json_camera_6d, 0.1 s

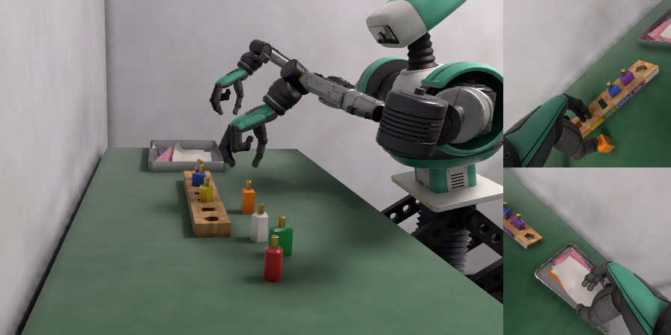R -76 -181 1535, -4 97 24, -96 3 -29, 32, tips 15 23 124, 23 70 125, 7 70 125, -10 40 66, -21 39 60. L -18 -15 1096, -7 97 24, 100 5 7, 37, tips 15 -21 124, 24 -73 125, 6 -73 125, -10 -40 66, -21 -39 59. Base. Camera 370, 5 -97 -24
{"right": {"position": [-0.076, -0.181, 1.535], "rotation": [0.291, 0.240, -0.926, -0.956, 0.031, -0.292], "gripper": 0.032, "thumb": [0.015, 0.023, 0.124], "index": [0.023, 0.070, 0.125], "middle": [0.007, 0.070, 0.125], "ring": [-0.010, 0.040, 0.066], "little": [-0.021, 0.039, 0.060]}, "left": {"position": [-0.018, -0.015, 1.096], "rotation": [-0.057, -0.245, 0.968, 0.996, 0.053, 0.073], "gripper": 0.037, "thumb": [0.015, -0.021, 0.124], "index": [0.024, -0.073, 0.125], "middle": [0.006, -0.073, 0.125], "ring": [-0.010, -0.040, 0.066], "little": [-0.021, -0.039, 0.059]}, "base": [0.000, 0.000, 0.000]}

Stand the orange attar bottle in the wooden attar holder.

{"right": {"position": [-0.076, -0.181, 1.536], "rotation": [0.291, 0.240, -0.926, -0.956, 0.031, -0.292], "gripper": 0.032, "thumb": [0.015, 0.023, 0.124], "index": [0.023, 0.071, 0.125], "middle": [0.006, 0.070, 0.125], "ring": [-0.010, 0.040, 0.066], "little": [-0.021, 0.039, 0.059]}, "left": {"position": [-0.008, -0.003, 1.089], "rotation": [-0.054, -0.244, 0.968, 0.997, 0.047, 0.067], "gripper": 0.037, "thumb": [0.015, -0.021, 0.124], "index": [0.024, -0.072, 0.125], "middle": [0.006, -0.073, 0.125], "ring": [-0.010, -0.040, 0.065], "little": [-0.021, -0.039, 0.059]}, "base": [0.000, 0.000, 0.000]}
